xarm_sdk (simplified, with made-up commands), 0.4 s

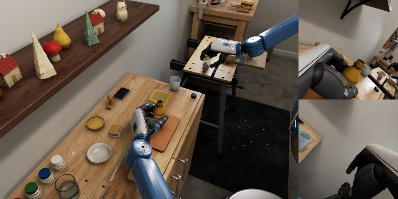R 585 -482 110, 44 -19 -88, 89 -3 45, 27, tips 22 32 177, 22 101 178, 9 62 105, -14 57 94, -31 55 85. L 665 38 105, -31 -88 -35, -92 37 -13, 42, tips 23 -36 176, 29 -99 178, 6 -100 178, -17 -97 172, -39 -95 155. Camera 390 727 835, 32 -68 -66, -90 -43 0
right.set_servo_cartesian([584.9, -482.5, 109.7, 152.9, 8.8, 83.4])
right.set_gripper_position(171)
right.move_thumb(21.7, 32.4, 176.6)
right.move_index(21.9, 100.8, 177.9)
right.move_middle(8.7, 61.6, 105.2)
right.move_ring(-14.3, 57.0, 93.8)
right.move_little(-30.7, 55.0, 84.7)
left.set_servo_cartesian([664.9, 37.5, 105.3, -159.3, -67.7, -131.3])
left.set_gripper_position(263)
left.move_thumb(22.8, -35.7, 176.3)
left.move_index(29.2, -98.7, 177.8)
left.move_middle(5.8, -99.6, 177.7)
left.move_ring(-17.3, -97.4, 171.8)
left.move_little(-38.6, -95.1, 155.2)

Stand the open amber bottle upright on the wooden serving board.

right.set_servo_cartesian([584.7, -482.7, 109.8, 152.9, 8.8, 83.4])
right.set_gripper_position(170)
right.move_thumb(21.7, 32.3, 176.7)
right.move_index(21.6, 99.6, 177.8)
right.move_middle(8.5, 61.6, 104.8)
right.move_ring(-14.4, 56.9, 93.6)
right.move_little(-30.1, 55.4, 84.4)
left.set_servo_cartesian([664.8, 37.1, 103.1, -159.7, -67.8, -131.1])
left.set_gripper_position(170)
left.move_thumb(27.6, -88.9, 154.3)
left.move_index(28.8, -69.2, 168.5)
left.move_middle(6.7, -83.2, 171.6)
left.move_ring(-16.8, -93.1, 170.8)
left.move_little(-38.6, -95.5, 155.2)
